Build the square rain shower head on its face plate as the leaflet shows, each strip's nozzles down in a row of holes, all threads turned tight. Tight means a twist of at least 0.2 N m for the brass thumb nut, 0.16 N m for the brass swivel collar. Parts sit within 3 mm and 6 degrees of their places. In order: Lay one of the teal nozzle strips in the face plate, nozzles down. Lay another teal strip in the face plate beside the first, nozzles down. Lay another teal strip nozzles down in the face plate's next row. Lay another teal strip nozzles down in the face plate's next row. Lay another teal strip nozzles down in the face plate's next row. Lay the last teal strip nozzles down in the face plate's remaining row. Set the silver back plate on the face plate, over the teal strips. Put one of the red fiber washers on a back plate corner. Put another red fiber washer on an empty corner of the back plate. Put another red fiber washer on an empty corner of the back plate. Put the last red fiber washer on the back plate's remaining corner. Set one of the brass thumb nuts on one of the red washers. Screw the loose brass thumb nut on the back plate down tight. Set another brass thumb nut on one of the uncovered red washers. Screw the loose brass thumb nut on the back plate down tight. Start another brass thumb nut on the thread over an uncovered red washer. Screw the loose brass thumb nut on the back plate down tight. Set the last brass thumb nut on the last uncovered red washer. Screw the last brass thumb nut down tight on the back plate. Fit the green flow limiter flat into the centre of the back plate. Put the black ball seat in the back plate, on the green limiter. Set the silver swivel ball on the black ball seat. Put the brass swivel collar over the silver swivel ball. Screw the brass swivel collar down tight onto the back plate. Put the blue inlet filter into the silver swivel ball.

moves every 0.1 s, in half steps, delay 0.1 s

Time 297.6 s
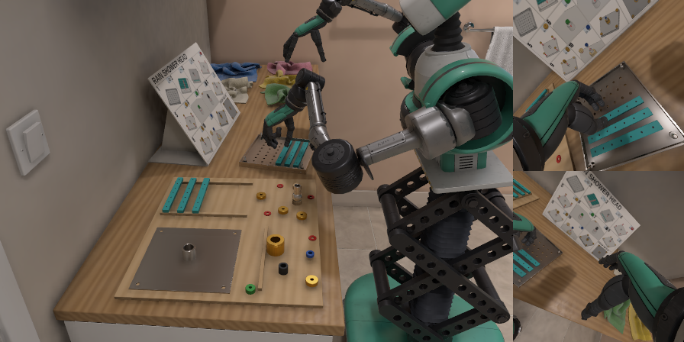C529 R535594610501600500401501511096t515488623i521606624m504606625r487607622l472604602e629576646 L510640549509600499597491476020t515471624i524435625m506436626r490459563l478460558e539613461

L449442441500494504500r500500502l501500501
L448444439500494504500
L445450437500494504500r500500502l501500501
L441456434500494504500e498472457
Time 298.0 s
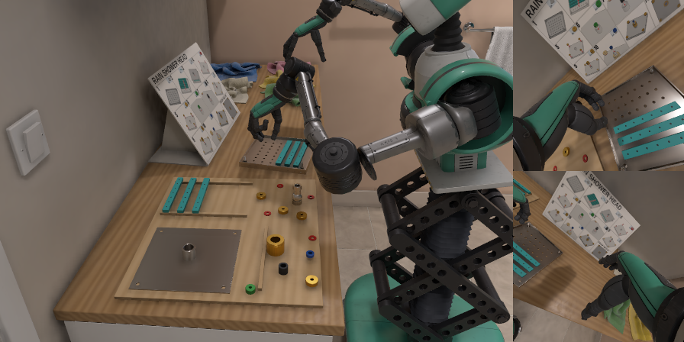C529 R535594610501600500401501511096t515488623i521606624m504606625r487607622l472604602e629576646 L499627536506600500598494480020t515471624i524435625m506436626r490459565l479460559e538608452

L438464432500494504500r500501501
L437472430500494504500
L437486427500496504500
L435498426500496504500
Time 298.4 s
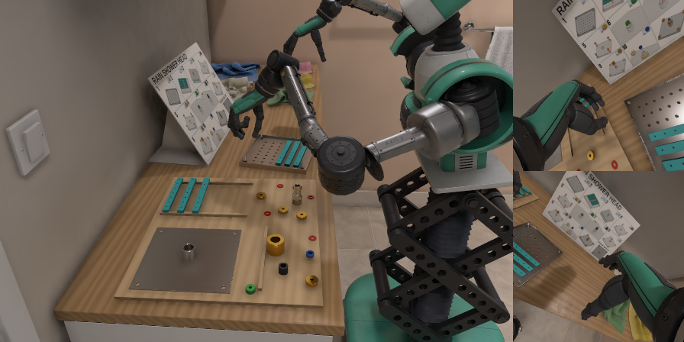C529 R535594610501600500401501511096t515488623i521606624m504606625r487607622l472604602e629576646 L485621521503600500599497484020t515471624i524435625m506436626r490460566l479461559e539604443

L437512427500494504500
L437524430501494505500
L441536432501494505500
L443544435500494504500e516508470
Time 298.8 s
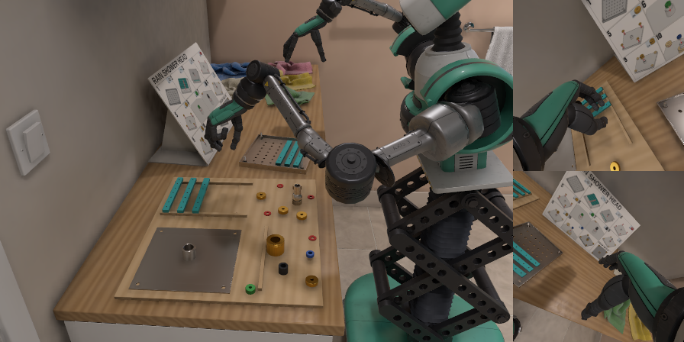C529 R535594610501600500401501511096t515488623i521606624m504606625r487607622l472604602e629576646 L471624505500600500599500487020t515471624i524435625m506436626r490460566l479461559e543606435

L449548441500494504500e514508476
L454550449501494505500e514512480
L465542461
L477530472501498503500
